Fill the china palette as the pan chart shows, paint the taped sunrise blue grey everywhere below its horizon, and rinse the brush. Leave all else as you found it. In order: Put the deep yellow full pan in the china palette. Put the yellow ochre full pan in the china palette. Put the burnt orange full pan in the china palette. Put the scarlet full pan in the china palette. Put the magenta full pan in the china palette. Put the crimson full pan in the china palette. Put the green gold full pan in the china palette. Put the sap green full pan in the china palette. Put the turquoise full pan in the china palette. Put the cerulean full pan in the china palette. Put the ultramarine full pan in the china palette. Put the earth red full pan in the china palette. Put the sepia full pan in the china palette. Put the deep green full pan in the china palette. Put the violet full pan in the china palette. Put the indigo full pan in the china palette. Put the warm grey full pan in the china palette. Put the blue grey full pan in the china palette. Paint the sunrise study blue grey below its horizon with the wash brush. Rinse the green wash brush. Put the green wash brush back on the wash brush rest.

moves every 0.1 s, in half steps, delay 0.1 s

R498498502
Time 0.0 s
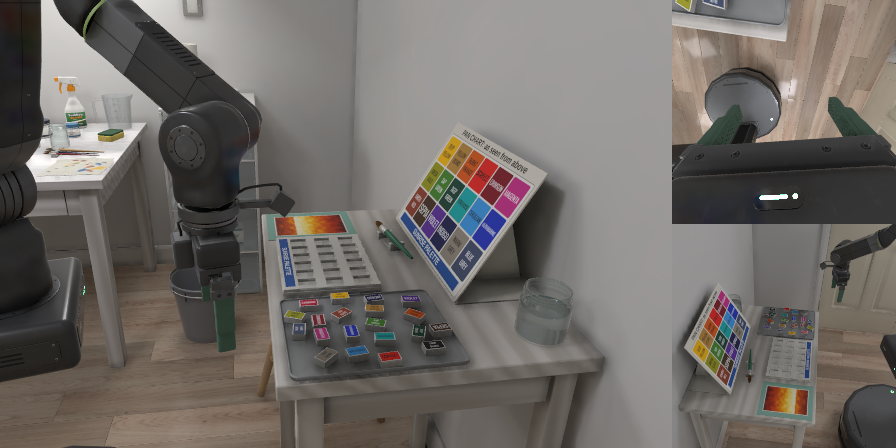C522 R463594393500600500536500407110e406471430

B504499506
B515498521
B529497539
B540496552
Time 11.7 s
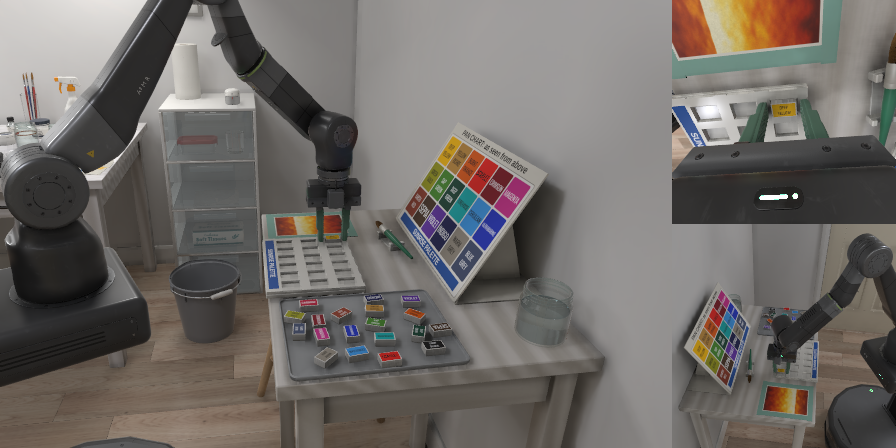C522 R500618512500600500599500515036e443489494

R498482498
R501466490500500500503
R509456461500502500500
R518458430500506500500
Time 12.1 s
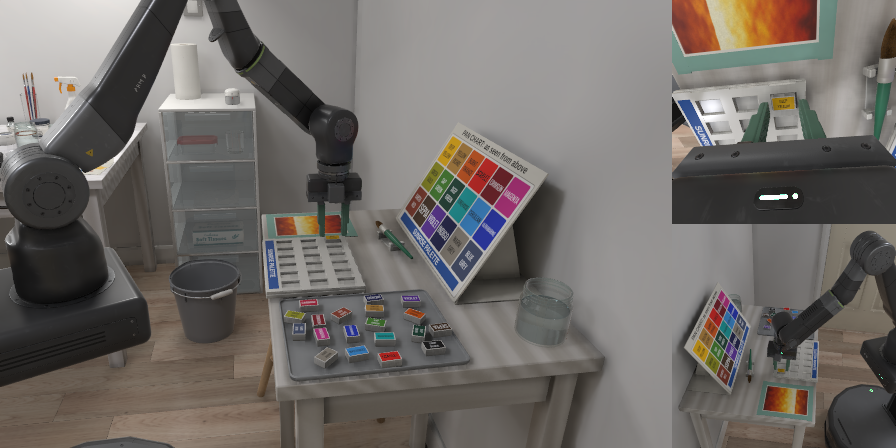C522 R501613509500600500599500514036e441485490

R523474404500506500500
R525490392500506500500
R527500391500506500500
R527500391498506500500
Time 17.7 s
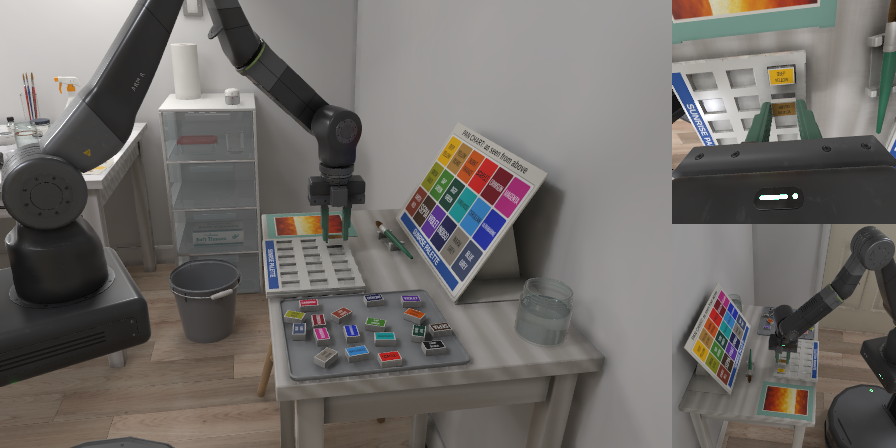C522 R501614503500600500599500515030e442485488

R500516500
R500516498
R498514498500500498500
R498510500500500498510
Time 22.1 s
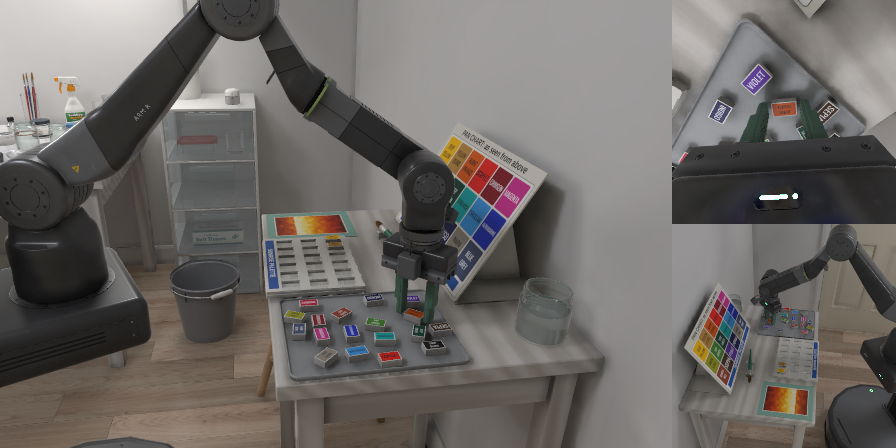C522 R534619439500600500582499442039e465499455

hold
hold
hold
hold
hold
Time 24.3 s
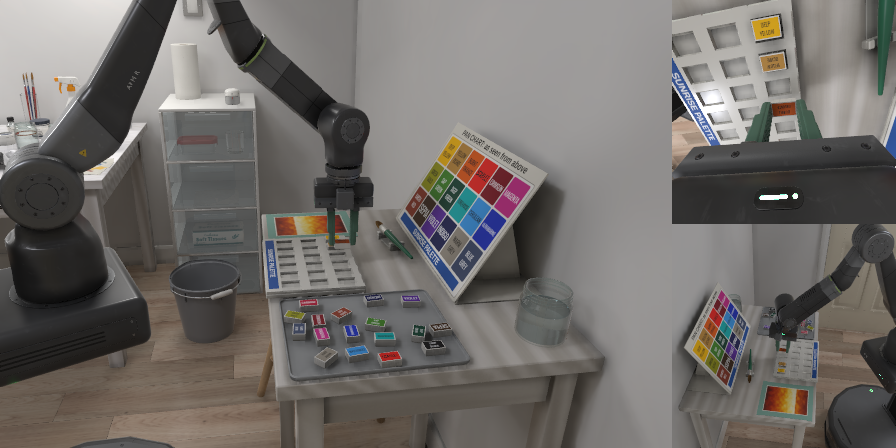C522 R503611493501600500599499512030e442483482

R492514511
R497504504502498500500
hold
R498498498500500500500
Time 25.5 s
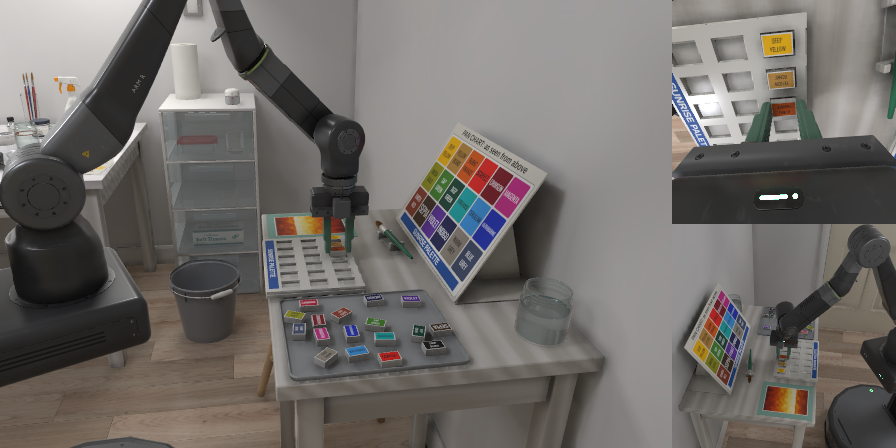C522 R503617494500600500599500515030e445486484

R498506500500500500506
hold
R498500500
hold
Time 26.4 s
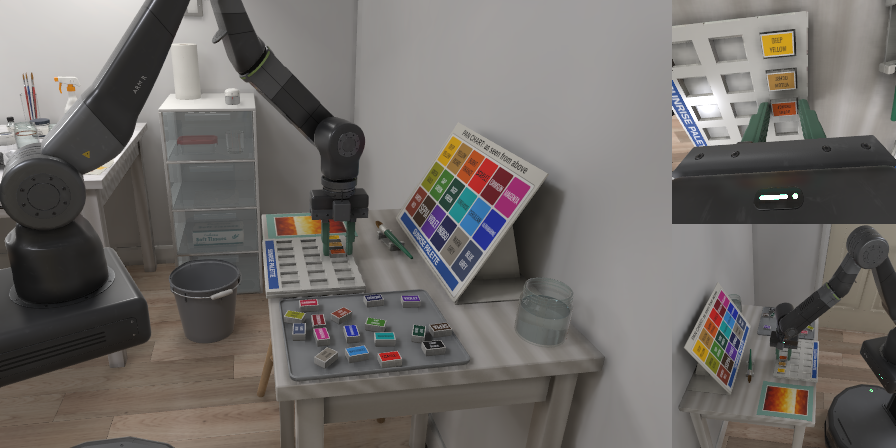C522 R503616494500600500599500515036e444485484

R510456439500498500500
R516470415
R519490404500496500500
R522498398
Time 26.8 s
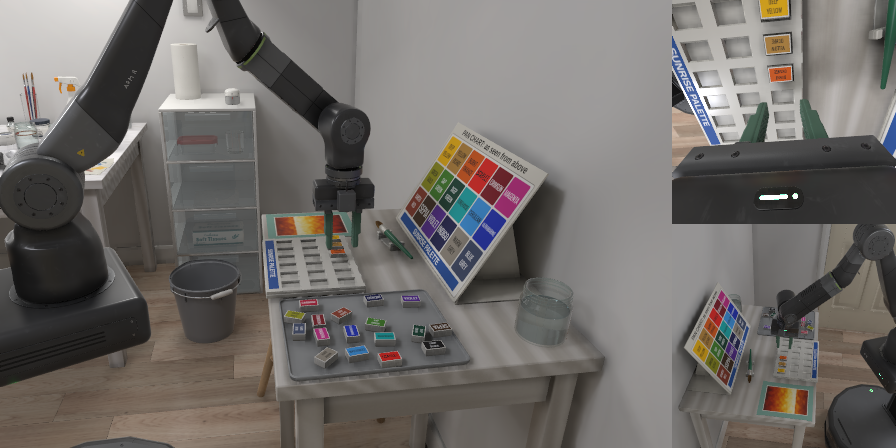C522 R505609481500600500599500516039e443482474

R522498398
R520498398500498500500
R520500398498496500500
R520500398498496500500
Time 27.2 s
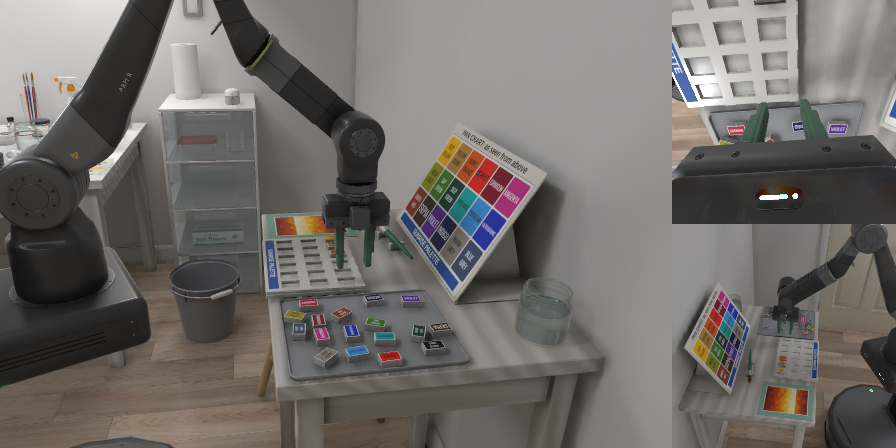C522 R510609459500600501598500518039e448483463

R520498400
R520498400500498498500
R520498400
R520498398498496500500
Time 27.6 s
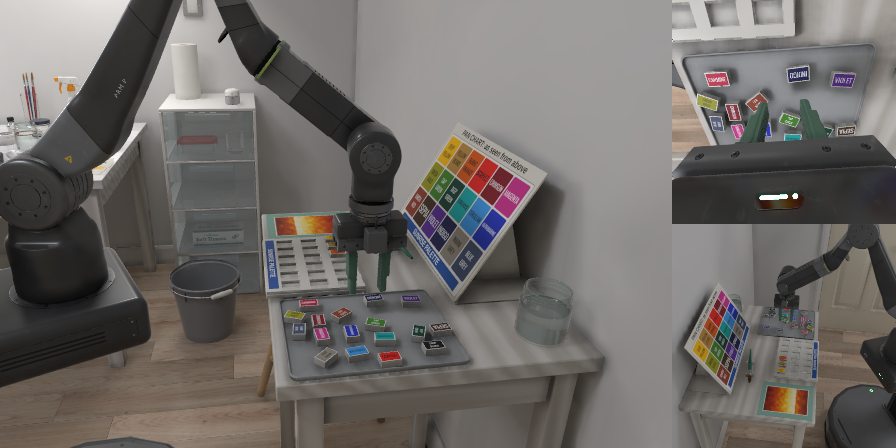C522 R515609437500600501598500520039e451486452

R520500400
R519502404
R516508411500498500500
R510516441
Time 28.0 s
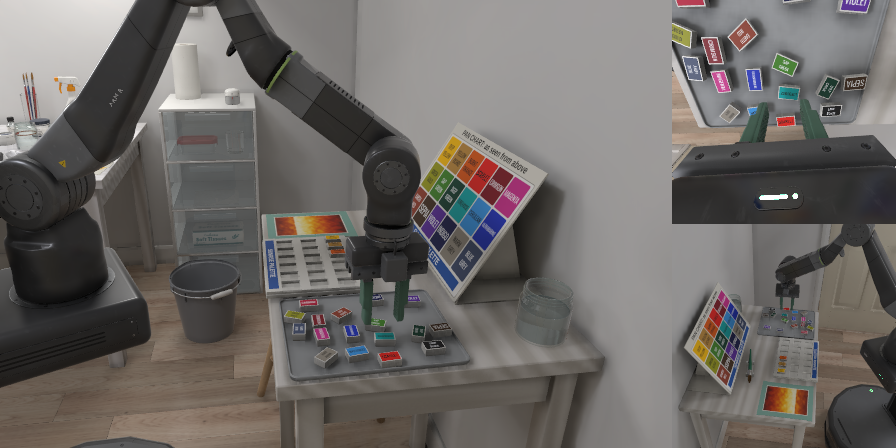C522 R520610416500600500598500522039e456491441

R504524472
R501516492
hold
hold
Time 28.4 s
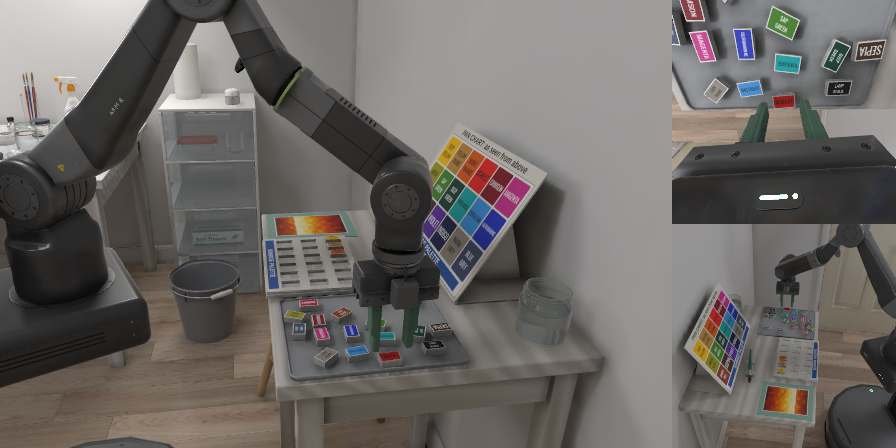C522 R521614410500600500597500523039e458493439

hold
R498502502
R498508502
R496516501500498498500
R496522501
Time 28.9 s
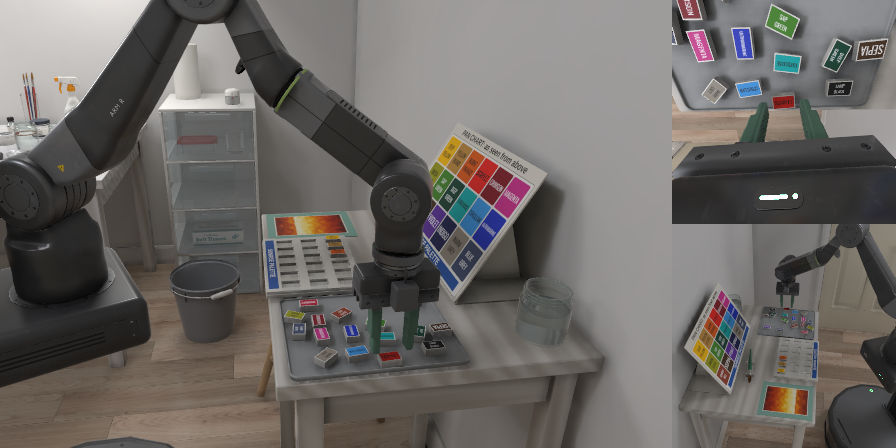C522 R521615410500600500597500523039e459494439

R498520500
R498512500
R498504500
hold
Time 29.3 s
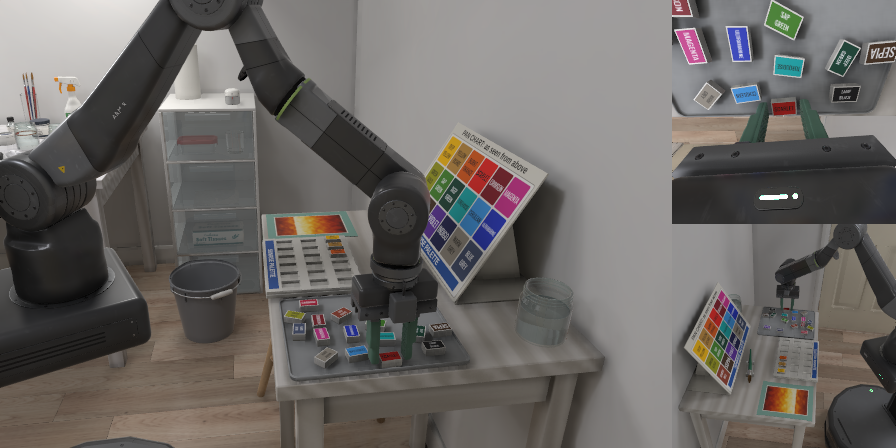C522 R521619410500600500597500524039e460496438

hold
R498498502498500500487
hold
R498498502500500500500
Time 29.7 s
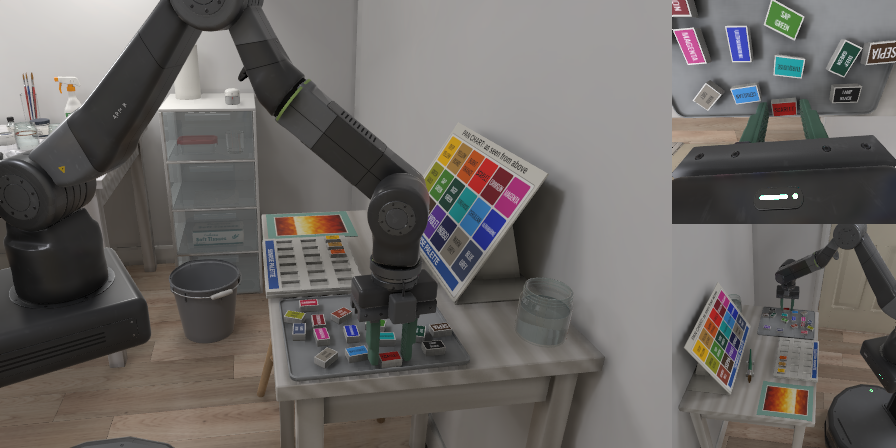C522 R521619410500600499597500524039e460496439

R498498500
hold
hold
R498490500
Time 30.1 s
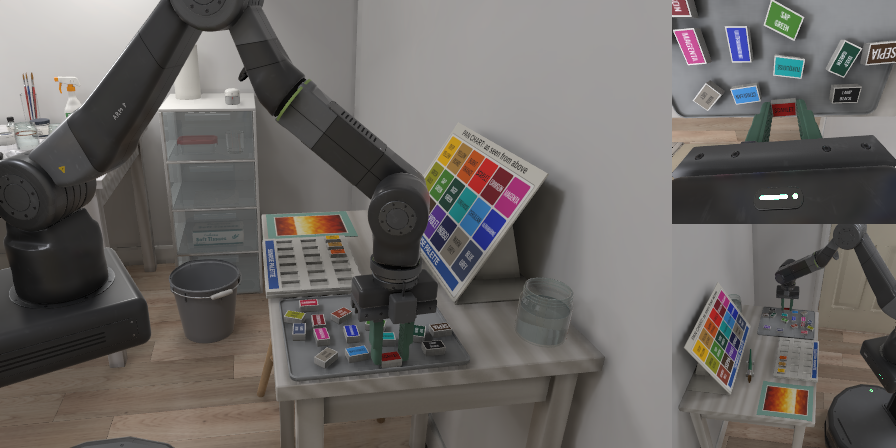C522 R521619410500600500597500524030e460496439

R498476500500500500496
R494460515
R488452543500502500500
R482460572500504500500
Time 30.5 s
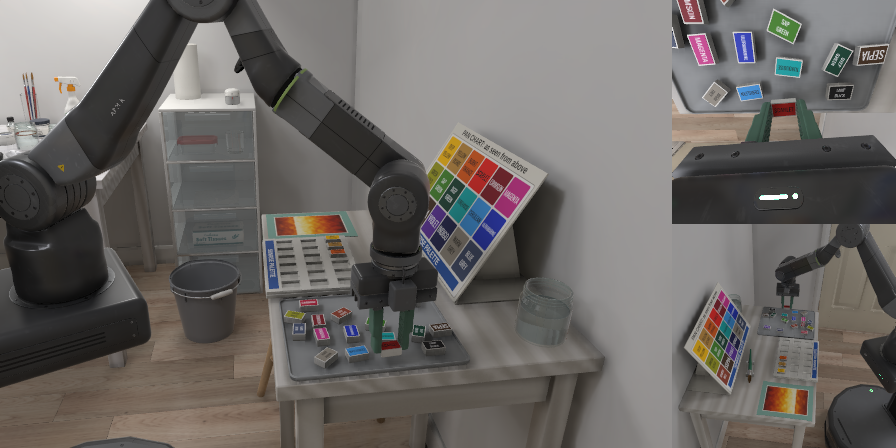C522 R520612414500600500597500523030e456491441

R475480592
R474494601500502500500
R473498605500504500500
R473500605
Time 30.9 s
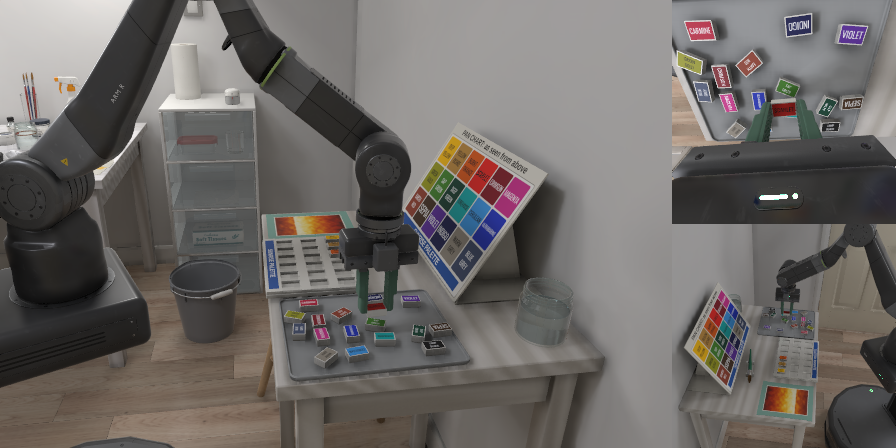C522 R515610434500600499598500521030e451486452

R473500605502502500500
R473498605502504500500
R474498603
R474498603500502500500
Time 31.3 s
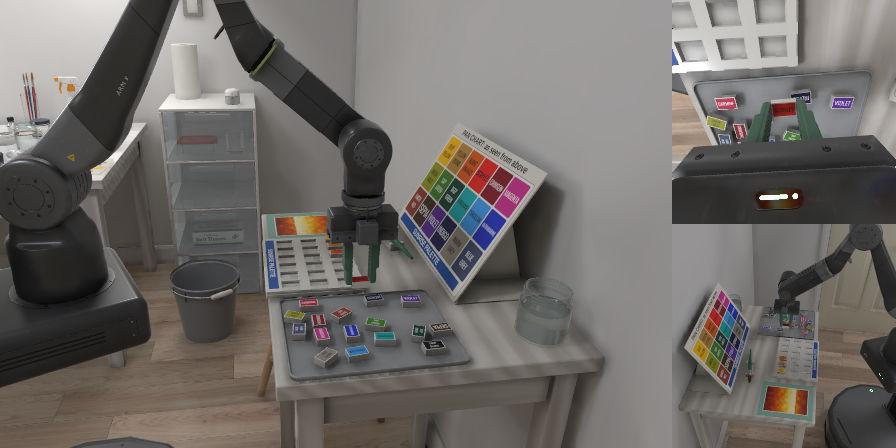C522 R510610457500600500598500518030e447483464

R473498605500502500500
R474500603500504500500
R474502599
R479508578502502500500
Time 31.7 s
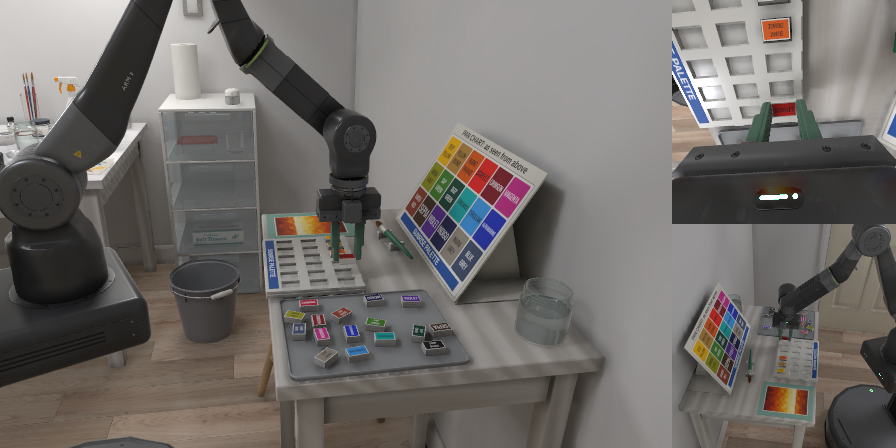C522 R505610479500600499599500516030e443482475

R487518549
R493518521502502500500
R497510508
hold
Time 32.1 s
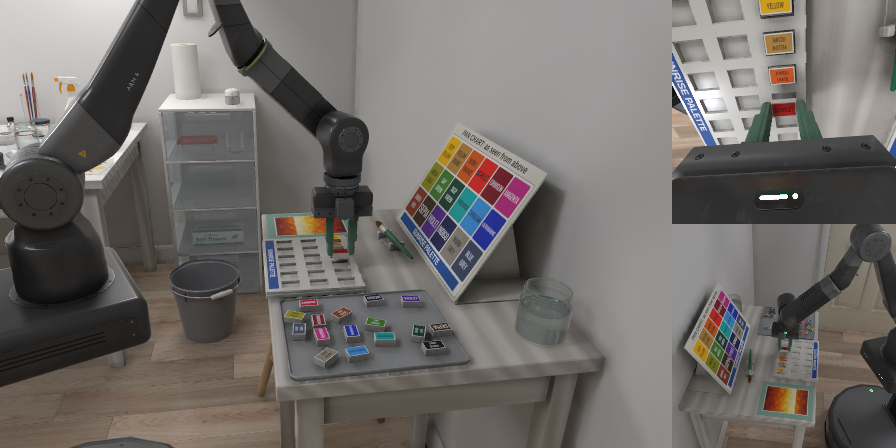C522 R504613486500600500599500515030e444484479

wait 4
R498498498
hold
hold
hold
R500504500
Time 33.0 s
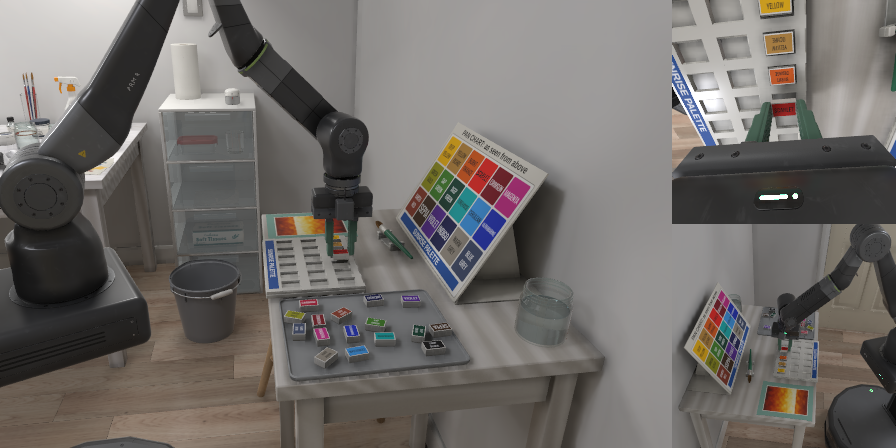C522 R504613485500600500599500515030e444484479

R500510500
R498516500
R498516500500498498500
R498514502
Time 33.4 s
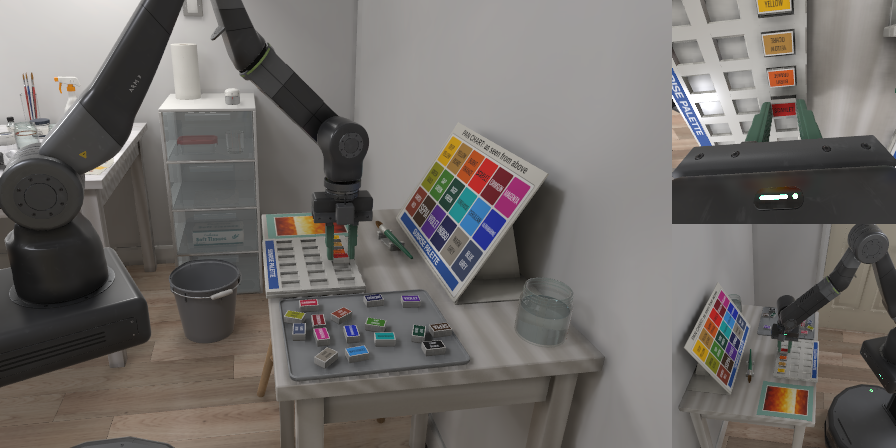C522 R504617485500600500599500516030e446485480

R498510502500500500510
R498506500500500500506
hold
hold
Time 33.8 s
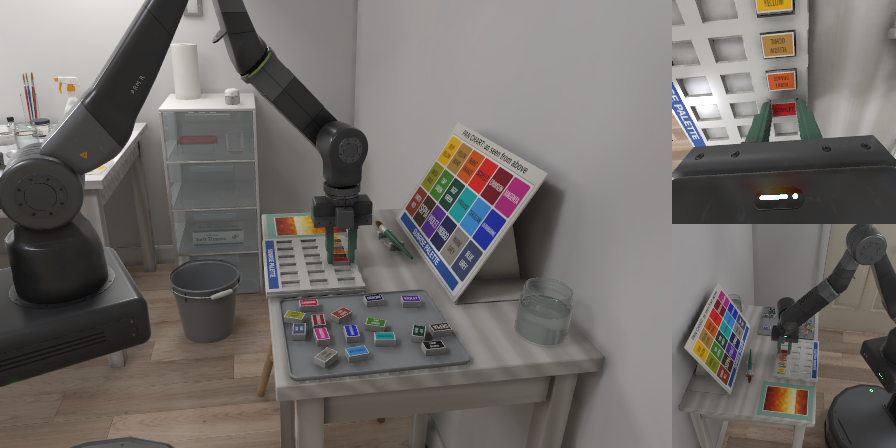C522 R504618486500600500599500516037e447486480

hold
hold
R498494500
R498482500
R499470494500500500488
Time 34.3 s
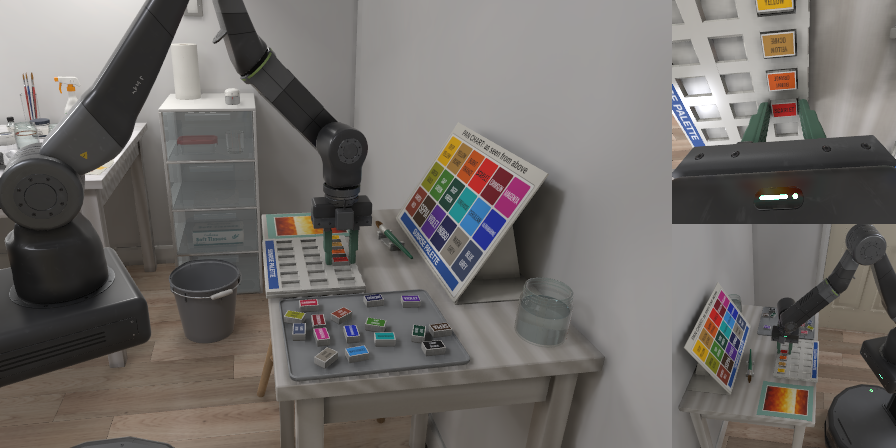C522 R504618485500600500599500516036e446485480

R494460469
R492456440500498500500
R488470414500496500500
R487488401
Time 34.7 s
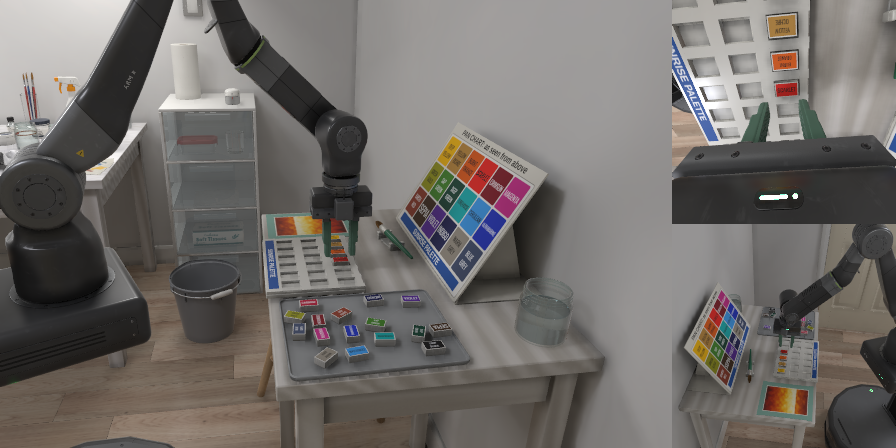C522 R503609477501600500599499517027e441480472

R486500395498498500500
R486500395498498500500
R486498395500496500500
R486498395
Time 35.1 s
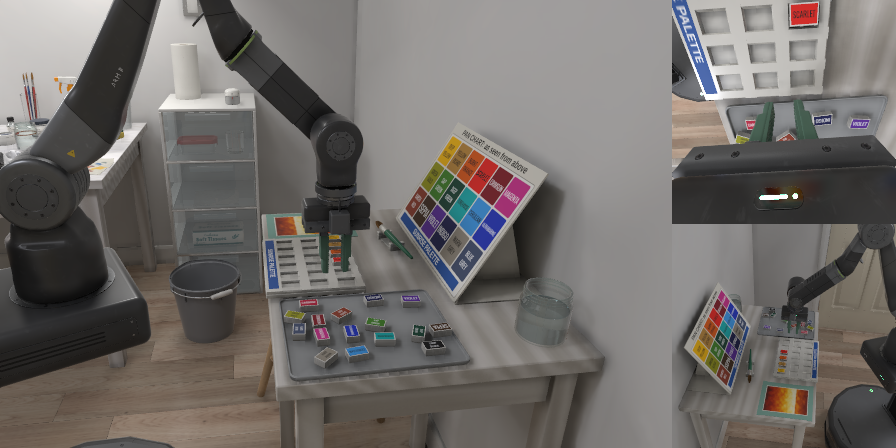C522 R500609455500600500598500519024e442479461

R486498397498498500500
R486500397498496500500
R487504401
R488510410
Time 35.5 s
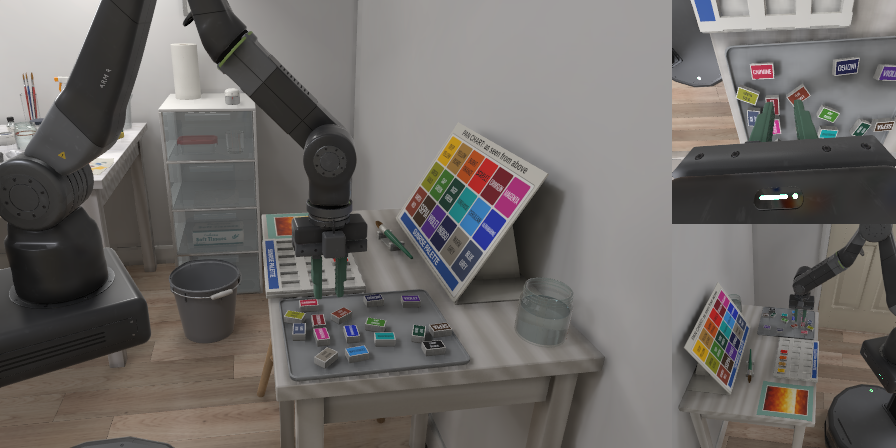C522 R498610432500600500598500522024e442479450

R492518440498498500500
R494522471
R497514494
R498504500
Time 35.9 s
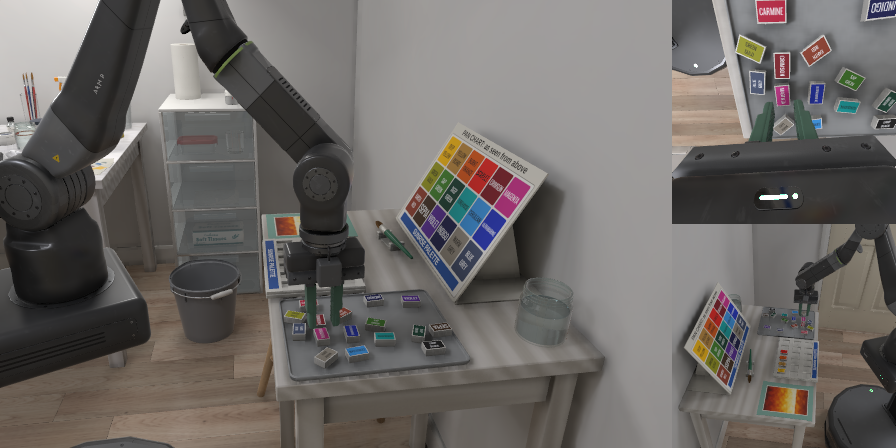C522 R496613421500600500597500522024e445481445

R498500502
hold
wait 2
R498504500
R498508500
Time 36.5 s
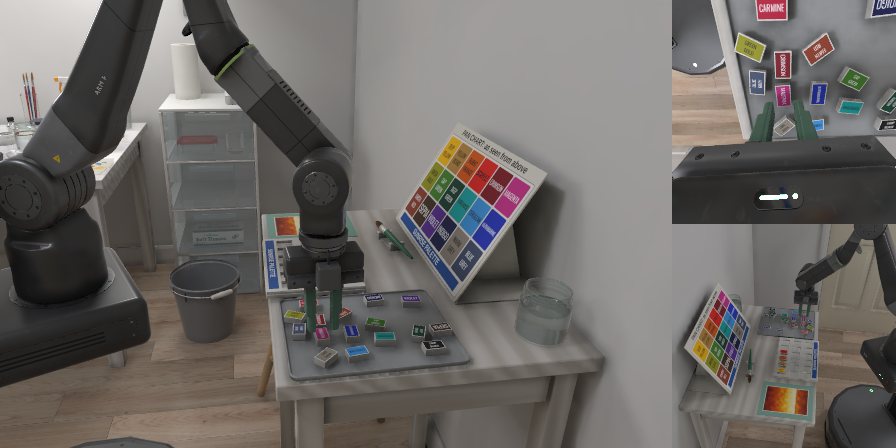C522 R496614421500600500597500522024e445481445

R498516502
R498522502
R498520502
R498512500
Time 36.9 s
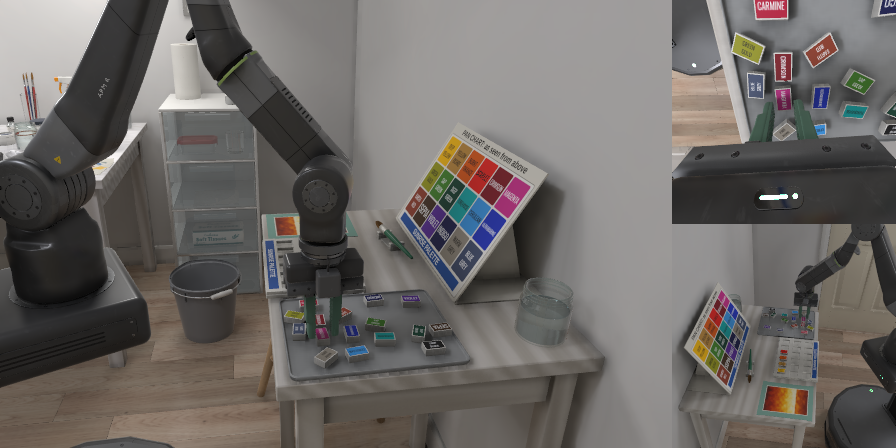C522 R496618421500600500597500522024e448484445

R498504500
hold
R498498502500500500491
hold
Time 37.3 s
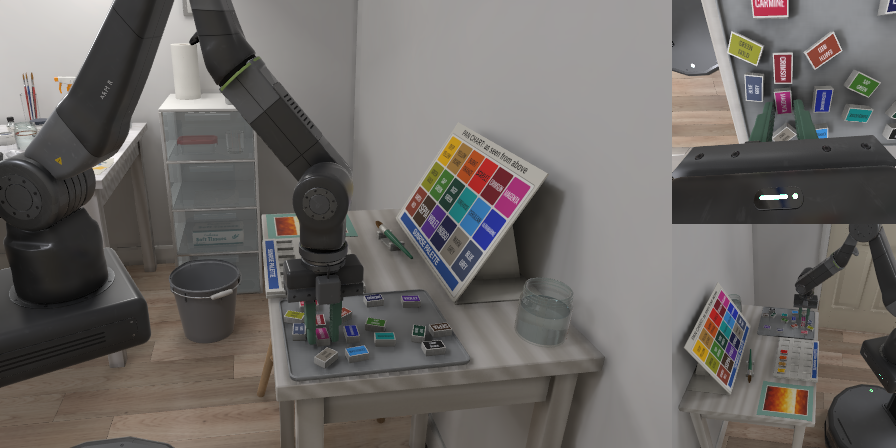C522 R496619421500600500597500522024e449484445

hold
hold
R500496500
R498484500500502500496
R498470502500504500500
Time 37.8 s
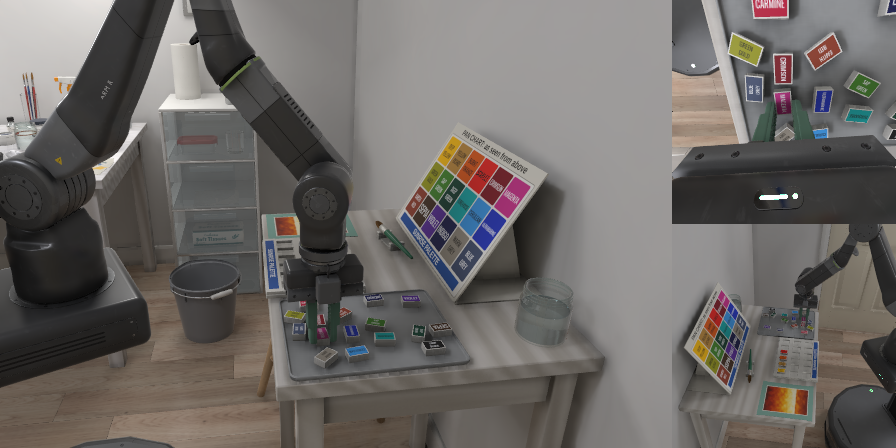C522 R496619421500600500597500522019e448483445

R499462506500516500500
R500462512500530500500
R501472524500538500500
R503482535500538500500
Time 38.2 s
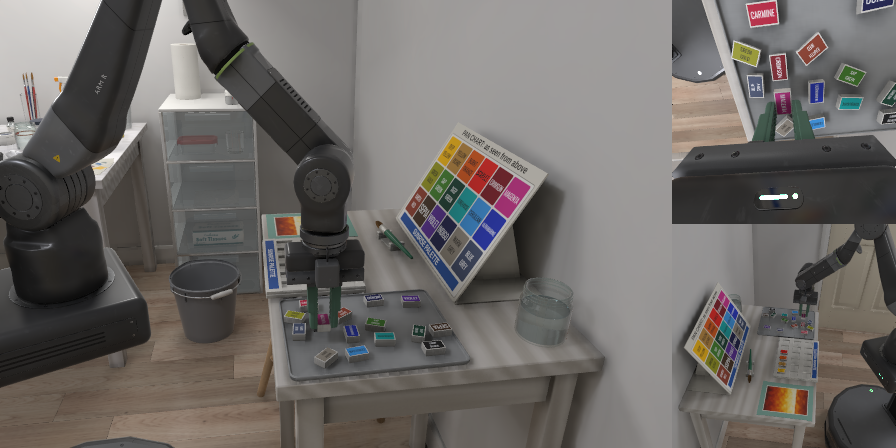C522 R497611423500600500600500507019e443480447

R506492541500538500500
R506496541502538500500
R506498543502538500500
R506498543500540500500
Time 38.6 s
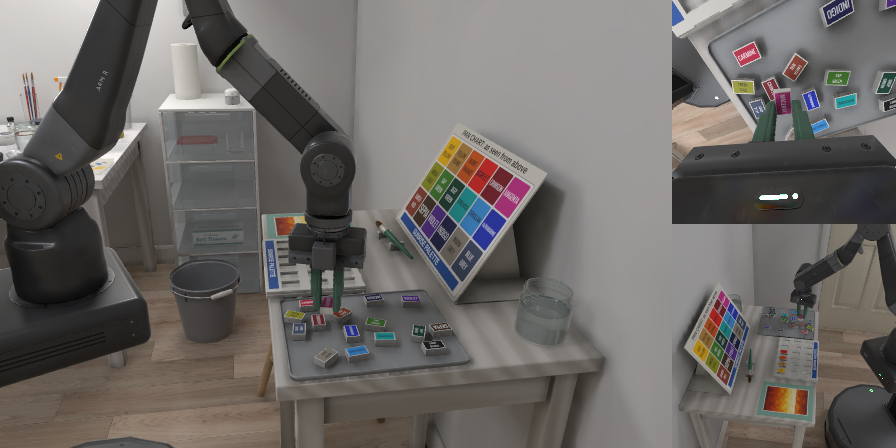C522 R498610431500600500598500479019e443479451

R504500543500540498500
R504500543500538498500
R504498543500538500500
R506498543500538500500
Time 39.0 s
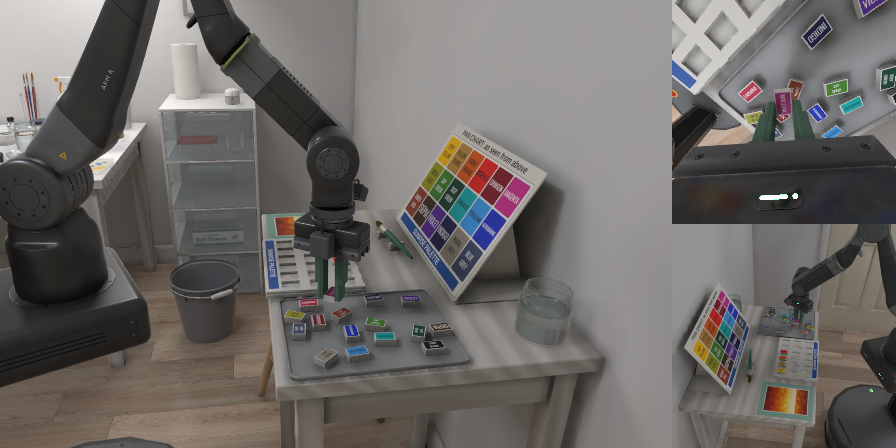C522 R500610441500600500587500452019e443479456

R506498541500540500500
R506498541502540500500
R504498543502538500500
R504498543500538500500
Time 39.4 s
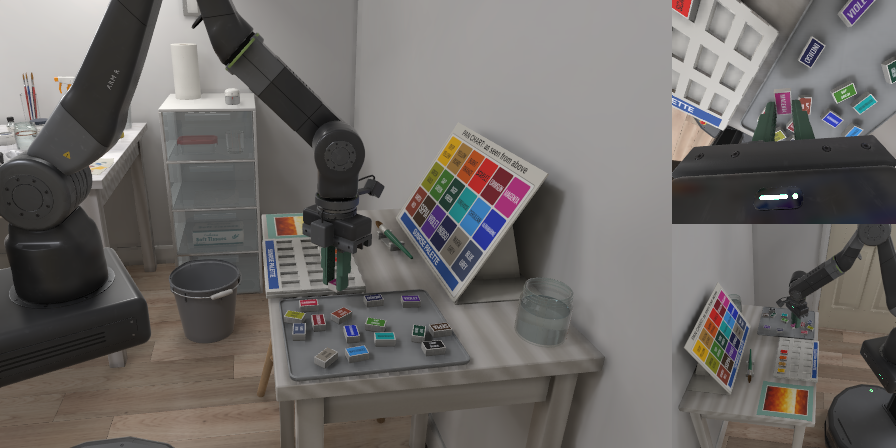C522 R502610450500600500570500428019e443480461

R504498543500538500500
R506498543500540498500
R506500541500540498500
R504502541500538500500
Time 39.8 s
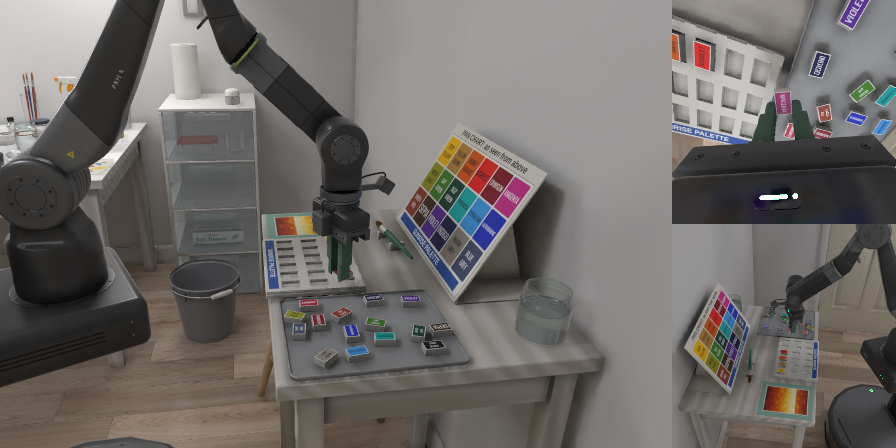C522 R503610459500600500546500411019e443480465

R505506539502538500500
R505510535502536500500
R501514522500528500500
R499514510500518500500
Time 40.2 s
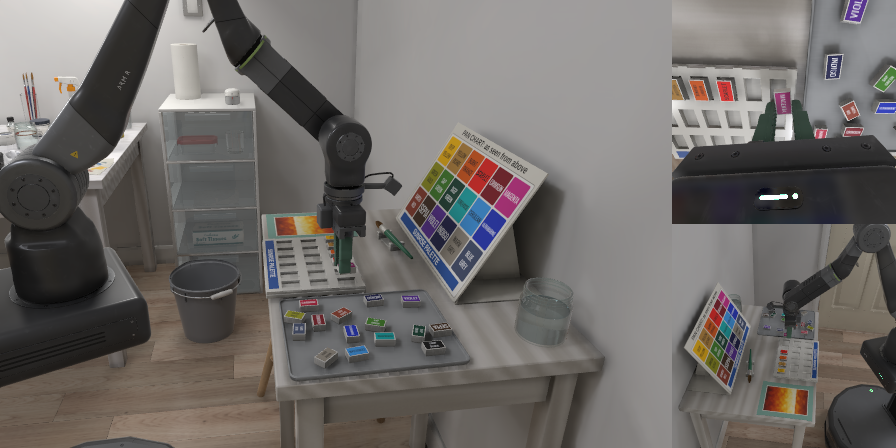C522 R505612466500600500521500402019e445482469

hold
R498500500
hold
hold
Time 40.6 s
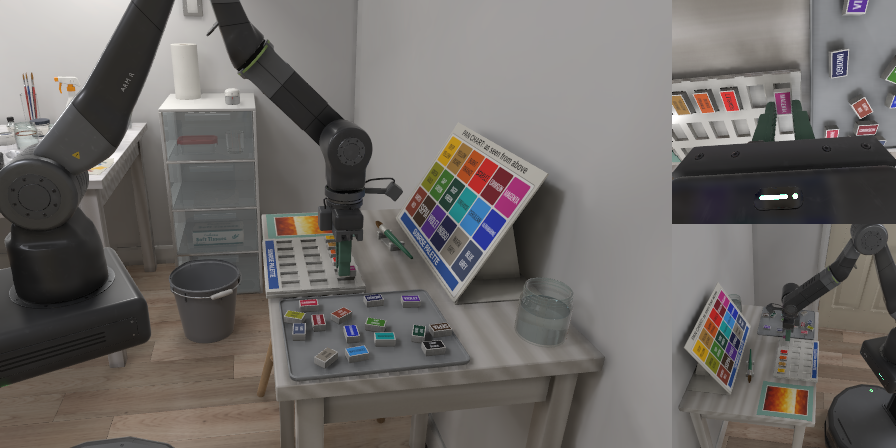C522 R505613467500600500516500401019e446483469

R498504500
R500510500
R500516500
R500516500
R498514500
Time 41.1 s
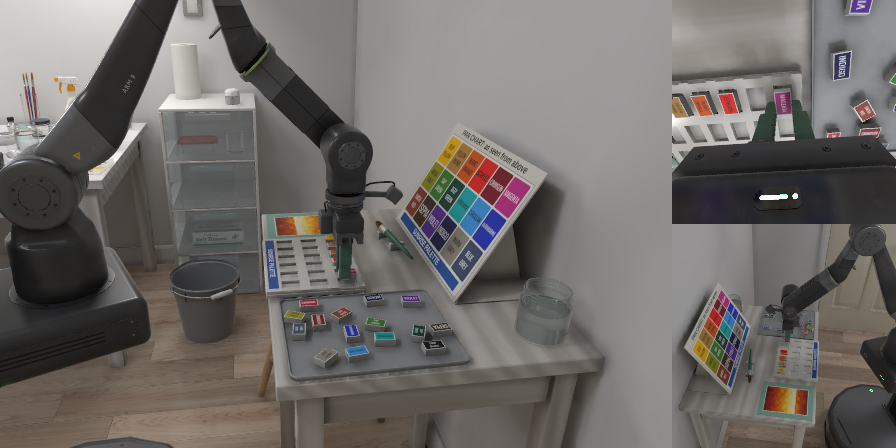C522 R505616467500600500516500401019e448485470

R498510500500500500510
R498506500500500500506
hold
hold
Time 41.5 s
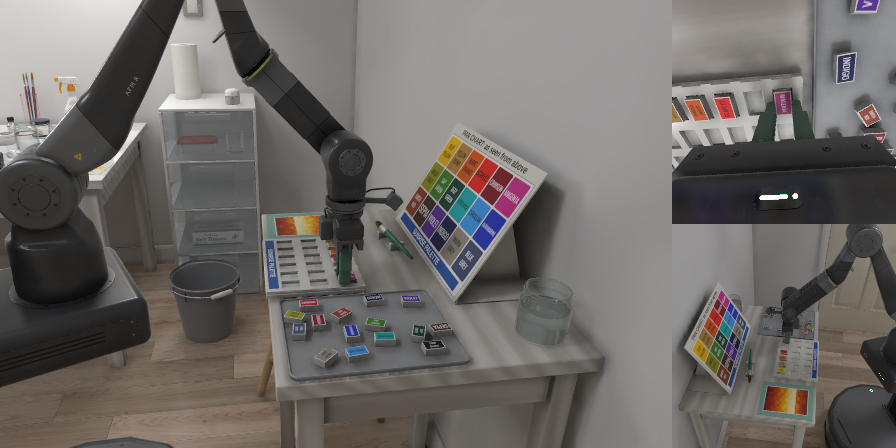C522 R505618467500600500516500401020e449485470

hold
hold
R496494499
R496480499
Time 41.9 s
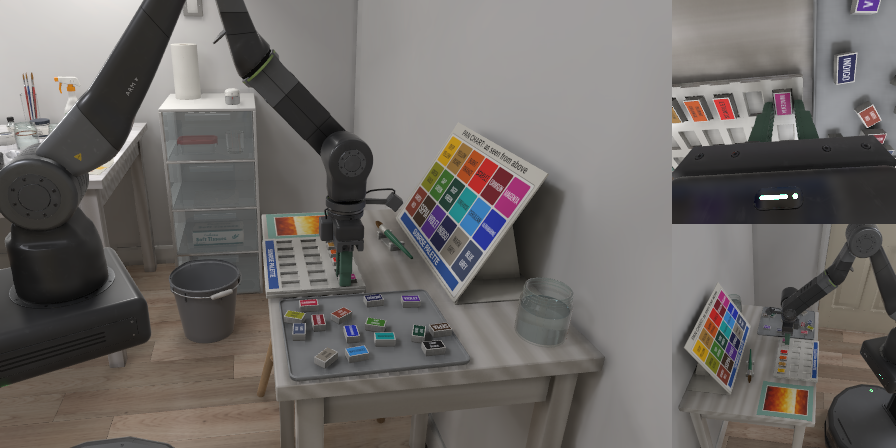C522 R505618467500600500516500401025e449485470

R495466493498500500514
R487458464
R477460430500502500500
R471474405
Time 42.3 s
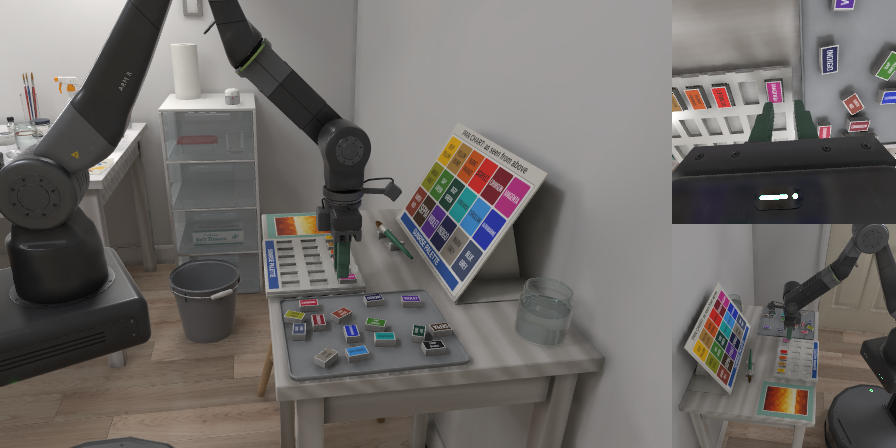C522 R503610460500600500515500401037e443480465

R466490396
R466502394
R467508403
R477516432
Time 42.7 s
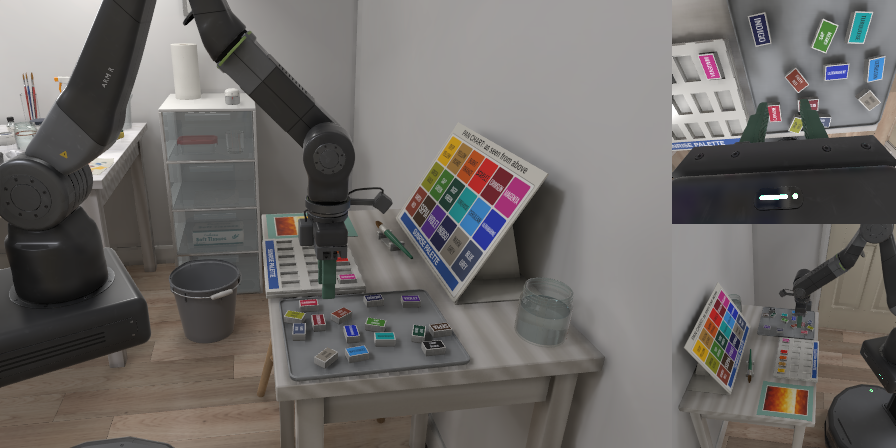C522 R496610438500600500515500401039e441478454

R487524466
R495518489
hold
hold
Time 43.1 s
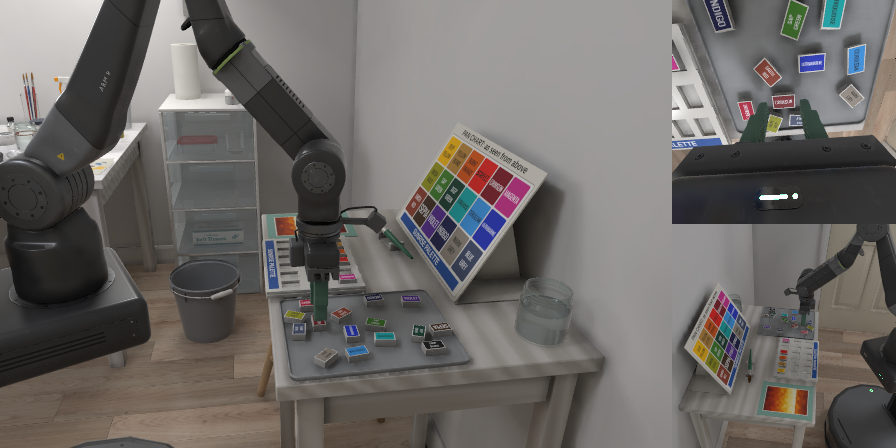C522 R494614433500600500515500401039e443480451

hold
hold
R498504500
R498510500
R498518502500500498500
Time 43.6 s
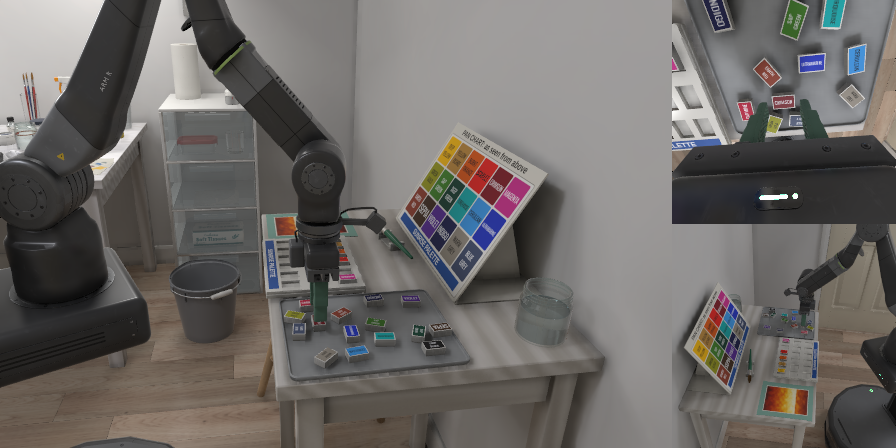C522 R494615433500600500515500401039e444480451

R498522502
R498518502
R498512500
hold
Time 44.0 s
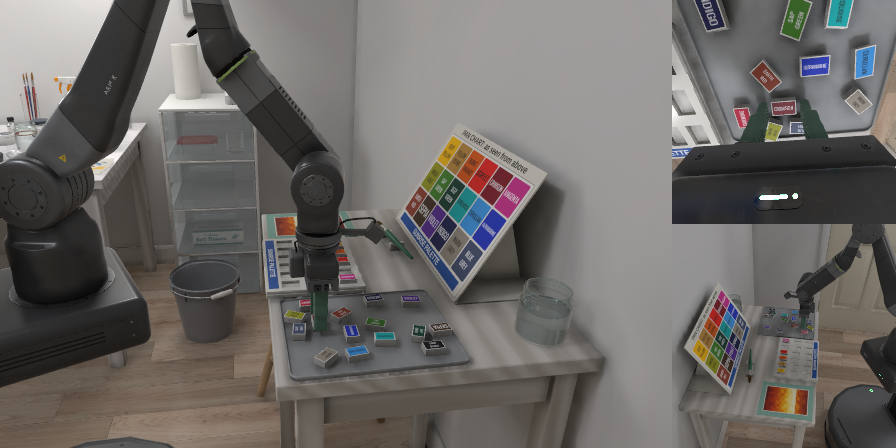C522 R494619433500600500515500401039e447482451

R498500500
R498498502500500500487
hold
hold
hold
